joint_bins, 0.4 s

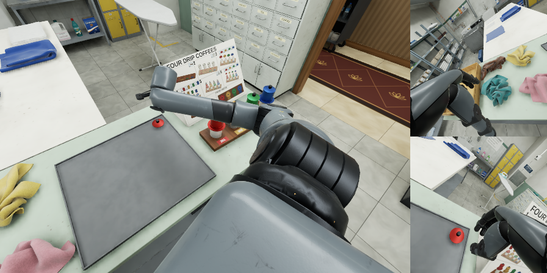R joints 16 56 -21 101 26 -71 57, 613 -409 143, 2 -1 -100, 89 -46 3, 27, tips 16 25 123, 26 69 124, 6 68 124, -13 40 67. L joints -13 64 41 131 67 -94 28, 429 466 364, 0 0 -100, -98 -19 0, 96, tips 17 13 122, 29 -106 123, 6 -107 125, -18 -107 121. Torso joints 770. Base. Head -52 50. Camera 98 -60 659, 39 -50 -77, -79 -62 0

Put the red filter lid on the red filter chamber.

151 103 104 74 120 161 114 71 128 128 128 128 128 128 128 128 128 128 128 128 128 128 129 129 128 128 128 255 128 128 128 128 128 128 128 128 128 128 128 128 128 128 128 128 128 128
